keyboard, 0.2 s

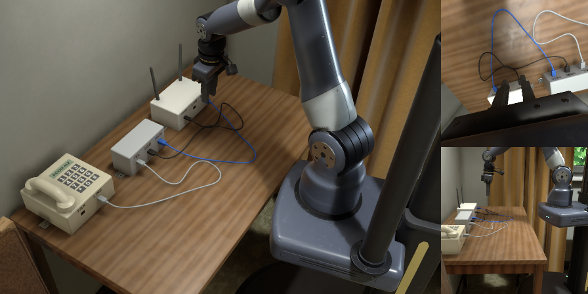R -16 895 1156, -4 100 3, -54 0 -84, 26. Camera 1842, 1 69 72, 100 -2 0

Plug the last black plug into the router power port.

> a1 w1
